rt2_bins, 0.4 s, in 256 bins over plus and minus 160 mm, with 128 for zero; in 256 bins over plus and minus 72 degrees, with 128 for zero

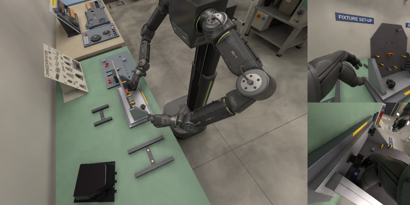R 513 -29 940, 89 -14 -43, 15 99 -2, 19, tips 15 17 104, 13 60 105, 5 38 53, -9 36 47, -18 35 42. L 445 314 1035, 30 -73 -62, -89 2 -46, 30, tips 12 -18 104, 20 -61 106, 5 -61 106, -8 -34 55, -18 -33 50. Base. Camera 522 691 1701, -14 -56 -82, -92 38 -11

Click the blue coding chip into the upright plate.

0 129 128 129 123 131 129 243 129 138 124 130 118 123 128 128 128 128 128 128 128 128 128 128 128 128 128 128 128 159 128 128 128 128 128 128 128 128 128 128 128 128 128 128 128 128 128 128
